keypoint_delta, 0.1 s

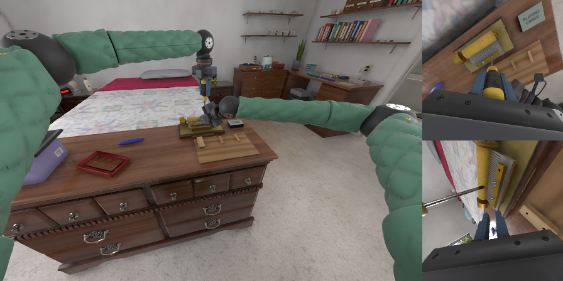R -52 345 657, -61 58 54, 43 82 -38, 14. L -32 221 719, 0 100 0, 86 0 -52, 29. Base. Head -6 35. Camera 462, 0 58 81, 100 0 0

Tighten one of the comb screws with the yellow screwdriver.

R500504500500500501500500501 L500500500475499515524499485 B500500500
